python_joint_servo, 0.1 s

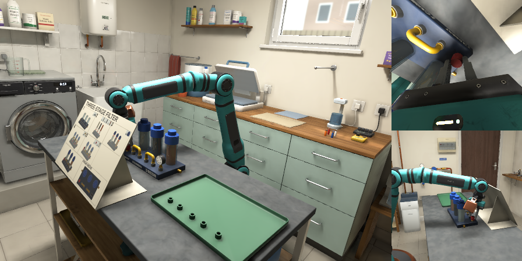R joints -24 14 87 0 90 114, 694 278 923, -19 -7 -98, 98 -1 -19, 28. Base. Camera 528 1410 1378, -13 -94 -31, -99 11 7
arm.servo_j([-0.412, 0.243, 1.520, 0.007, 1.579, 1.987])
arm.gripper.move(0.028)
base.move(0.000, 0.000, 0.000)

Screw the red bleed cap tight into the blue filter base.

arm.servo_j([-0.413, 0.246, 1.518, 0.006, 1.584, 2.594])
arm.gripper.move(0.022)
